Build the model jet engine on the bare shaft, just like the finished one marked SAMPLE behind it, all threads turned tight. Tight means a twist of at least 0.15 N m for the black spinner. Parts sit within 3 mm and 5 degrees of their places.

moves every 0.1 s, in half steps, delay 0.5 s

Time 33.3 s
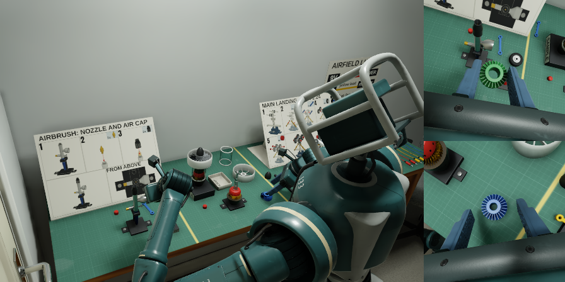C531 R570710515446582517530500595064e671642519 L473675457467571562588500547038e477665356

L606500547500524497500
L600500555501524498500
L595500564500524500500
L590500570500524500500
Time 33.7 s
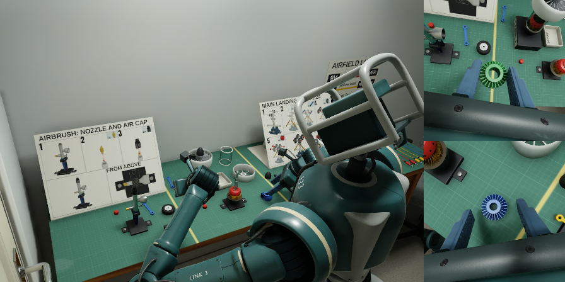C531 R570710515446582517530500595064e671642519 L493674464476571566594500533038e477668365

L582500577500522500500
L571500581501522498500
L553500571501518498500
L534498553500512500500
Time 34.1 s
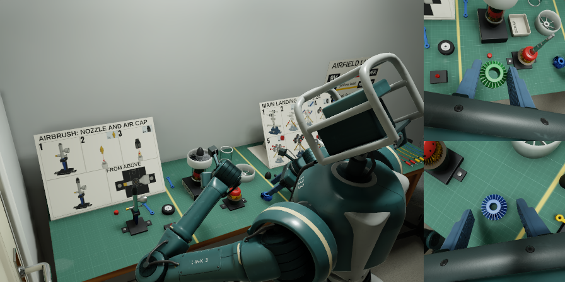C531 R570710515446582517530500595064e671642519 L515675475489571570599500516038e479672383

L517498529
hold
hold
L498500499
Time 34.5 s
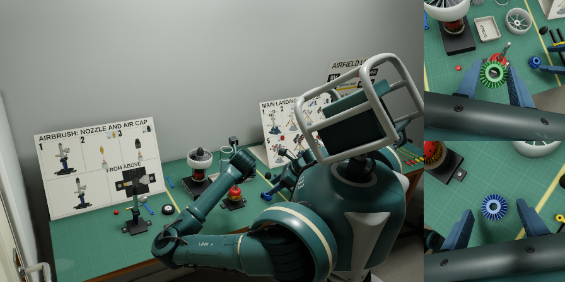C531 R570710515446582517530500595064e671642519 L531675491500571570600500500038e485672402

hold
hold
hold
L498502499
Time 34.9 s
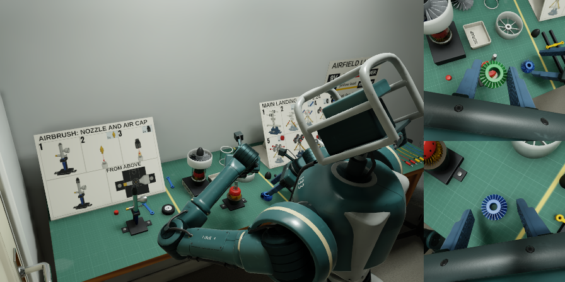C531 R570710515446582517530500595064e671642519 L535674496502571570600500496038e488671409

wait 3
L502502523
L503504544
R500500500 L504506549
L503510541
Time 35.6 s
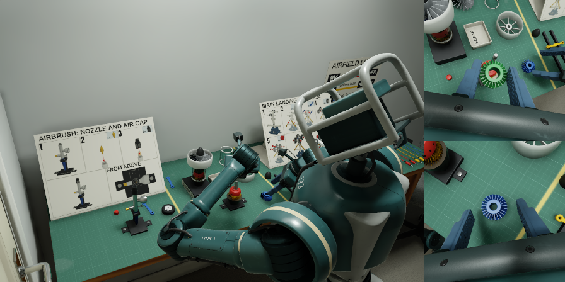C531 R570710515446582517530500595064e671642519 L534675496502571570600500497038e488672409

L501516524
L500524510
L499538502
L498552499
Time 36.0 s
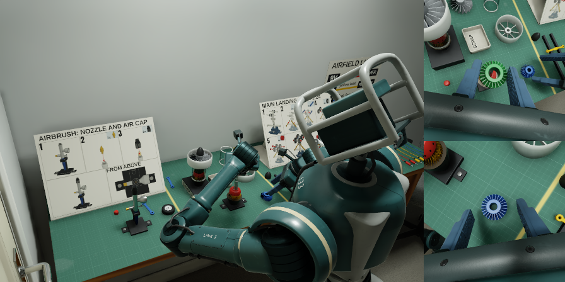C531 R570710515446582517530500595064e671642519 L535675502502571570600500497038e489671412

L500564500
L500568500
L500556500
L498540499
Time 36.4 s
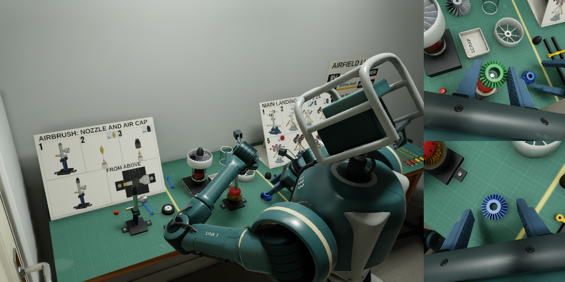C531 R570710515446582517530500595064e671642519 L535679506503571570600500496038e492671414

L500528500
L500524500
L500522500
L500522500
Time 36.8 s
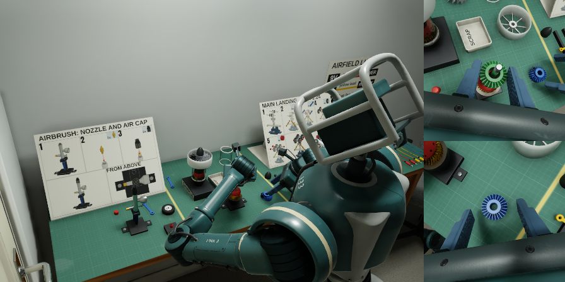C531 R570710515446582517530500595064e671642519 L535692506503571570600500496038e493678410

L499516502
L500510500500500500500
hold
hold
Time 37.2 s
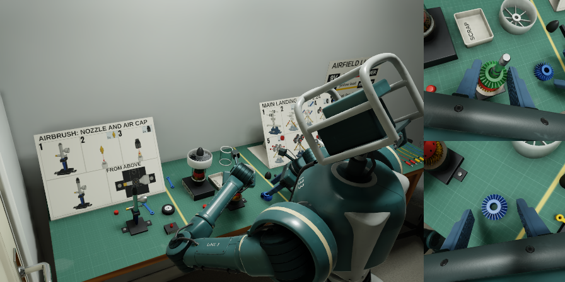C531 R570709515446582517530500595064e671642519 L535698506503571570600500496038e494681407

L500508500497500500514
R497502500 L500502497
R486514501 L498484480
R476526504 L494460457
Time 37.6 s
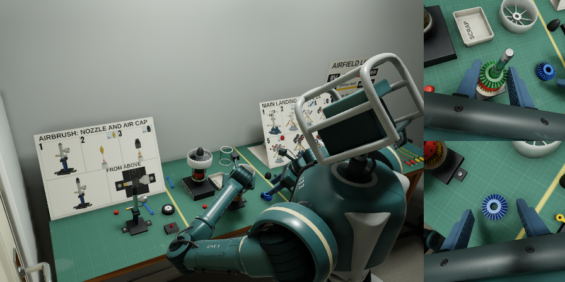C531 R570709515446582517530500595064e671642519 L535700506503570571600500496038e494682406

R476532504 L477456433
R486532501 L459460420
R494532501 L435476419
R497528500 L417494425
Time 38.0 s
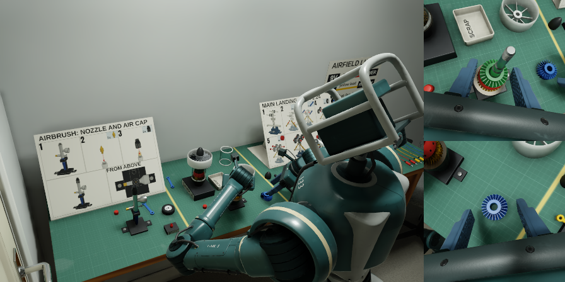C531 R570710515446582517530500595064e671642519 L535700506503571571600500496052e494682406

R499518502 L409504428
L412504434e470468391
L427502444
L446502459
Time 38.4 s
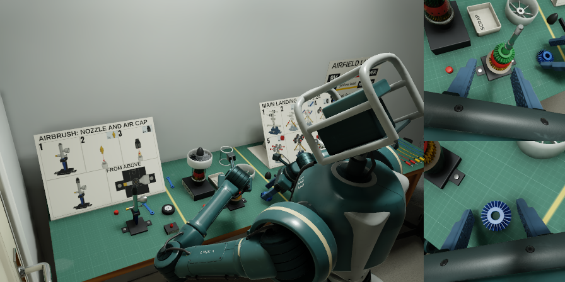C531 R566717516446582517530500595064e666649521 L529691491503571571600500496052e488680397

L471502479
hold
L498500499
hold
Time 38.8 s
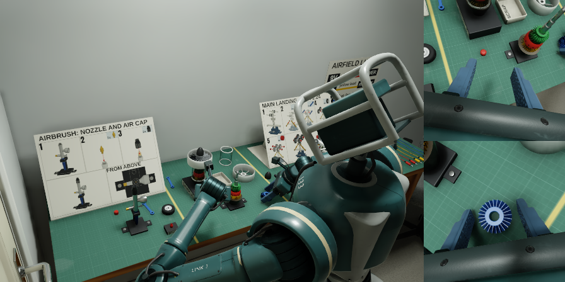C531 R565720516446582517530500595064e666651521 L509692476503571571600500496052e479673370

R500500500500500500494
hold
hold
R500500500500500500494
hold
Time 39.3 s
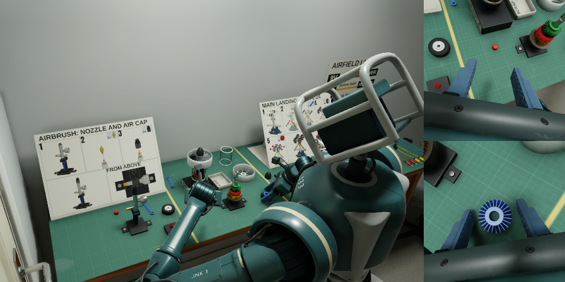C531 R565720516446582517530500595064e666651521 L505692473503571570600500496052e478672366

R500500500500500500494
hold
R500500500500500500494
hold
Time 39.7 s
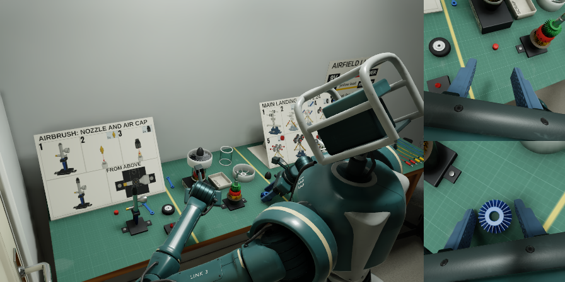C531 R565720516446582517530500595058e666651521 L505692473503571570600500496052e478672365

hold
R500496500
R501474498
R500450500
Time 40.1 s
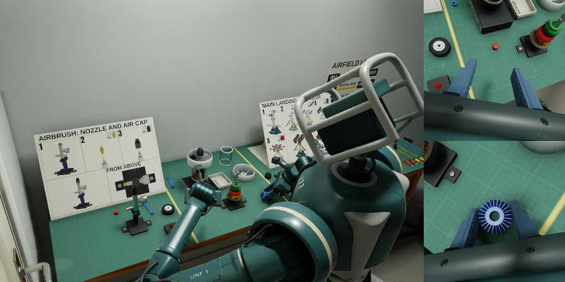C531 R565720516446582517530500595046e666651521 L505692473503571570600500496052e478672366

R491432505 L500500500
R477426512500498500500
R456420519500496500500
R441418519500494500500e456512526
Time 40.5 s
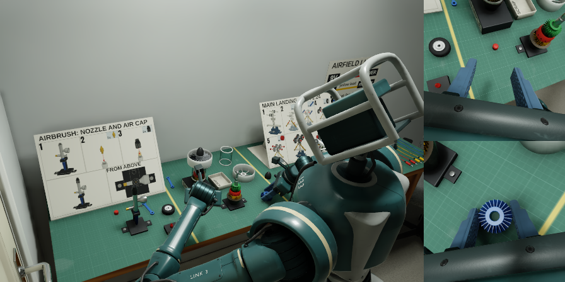C531 R566719516446582517530500595046e666651521 L505692473503571570600500496052e478672366

R438416496500488500500
R444414467500480500500
R453420441500476500500
R460426432500474503500
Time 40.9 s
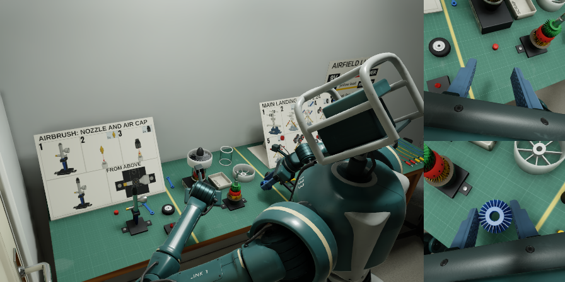C531 R562705518446582517530500596046e666647522 L505692473503571570600500496052e478672366

R472442436500478503500
R482460449500484500500
R490480471500490500500
hold
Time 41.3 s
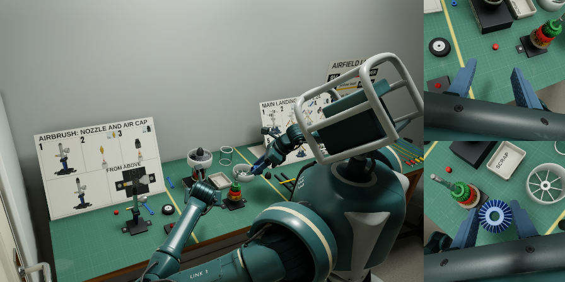C531 R550687515444582511519500598046e655650527 L505692473503571570600500496052e478672366

R500498500
hold
R496500502
R477504502
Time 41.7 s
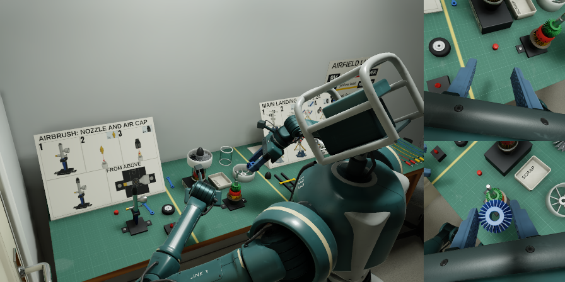C531 R544676503443582503505500600046e643652531 L505692473503571570600500496052e478672366

R458504502
R443506503
R445508504
R462512503
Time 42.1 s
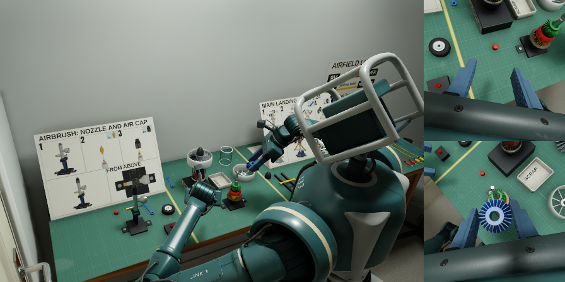C531 R544675503442582502504500600046e642652531 L505692473503571570600500496052e478672366

R482518500
R494526501
R499536502
R499548502
